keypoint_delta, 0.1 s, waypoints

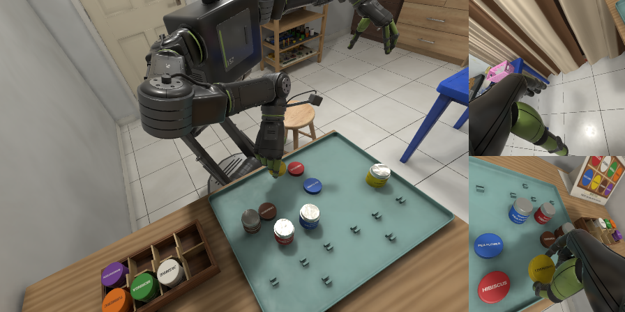R 42 493 399, 1 100 1, -27 1 -96, 29, tips 15 16 124, 15 77 125, 6 44 68, -10 40 60, -21 39 54. L 402 361 764, 0 100 0, -78 0 63, 96, tips 15 12 123, 21 -106 124, 4 -106 125, -13 -107 122, -28 -104 102. Base. Camera 570, -12 73 68, 99 17 0

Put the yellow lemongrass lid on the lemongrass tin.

R542482495494500484501499512t501512498i501489498m500500497r500501497l500500498 L501500500 B500500500
